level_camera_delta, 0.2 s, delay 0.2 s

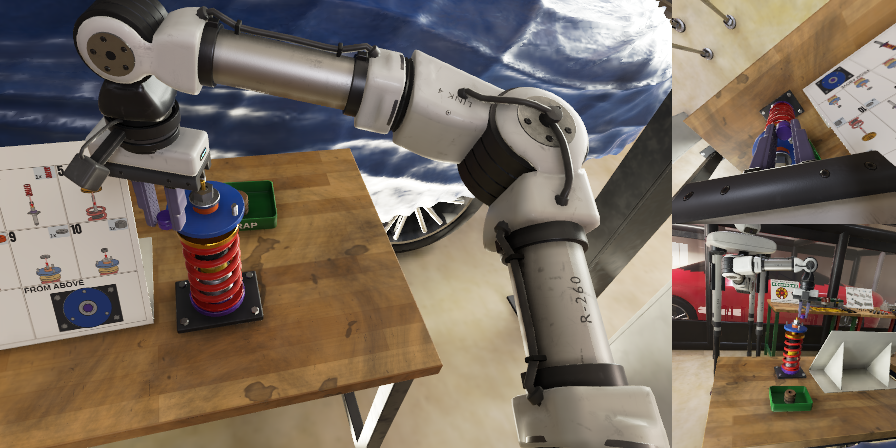R -163 426 395, -1 100 0, -99 -1 13, 20. Camera 1446, 7 73 68, 99 -10 0

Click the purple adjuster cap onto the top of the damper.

R528476562500495500491
